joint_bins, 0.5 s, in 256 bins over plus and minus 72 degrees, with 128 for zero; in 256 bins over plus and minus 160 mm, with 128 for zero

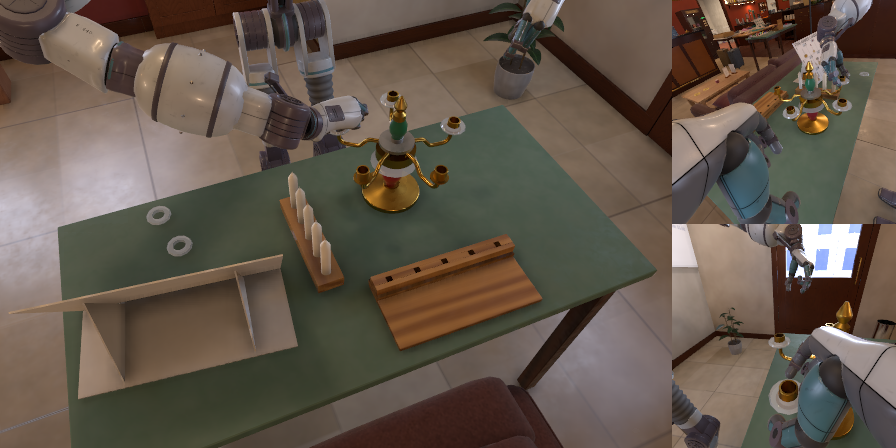R joints 88 44 -107 107 133 -45 -45, 429 -3 177, -54 16 -83, 7 99 14, 38, tips 22 18 146, 22 98 148, 9 54 86. L joints 89 103 -98 119 122 -47 -37, 387 447 262, -22 -26 -94, -78 63 0, 40, tips 22 -16 146, 22 -99 147, 8 -54 93. Torso joints 550. Base. Camera 1267 -291 941, -58 20 -79, 32 95 0

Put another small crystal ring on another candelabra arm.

131 131 129 132 128 126 130 85 128 127 128 127 129 127 128 129 130 128 128 128 128 128 128 128 86 128 128 128 128 128 128 128 128 128 128 128 128 128
